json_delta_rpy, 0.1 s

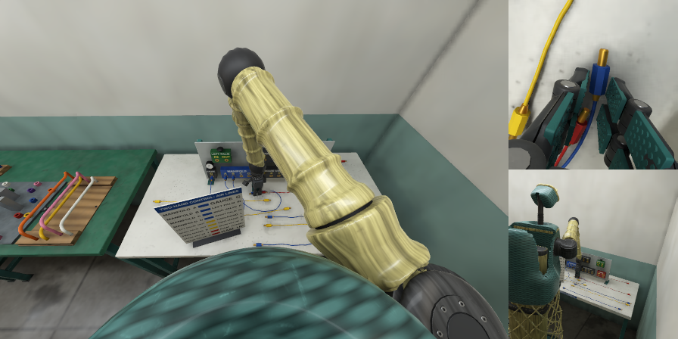R 671 -197 18, 0 0 -100, 100 -9 0, 21. Base. Head -16 49. Camera 125 -22 875, 63 -18 -75, -28 -96 0

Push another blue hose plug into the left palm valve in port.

{"arm": {"position": {"x": 0.3, "y": -1.2, "z": 0.0}}}
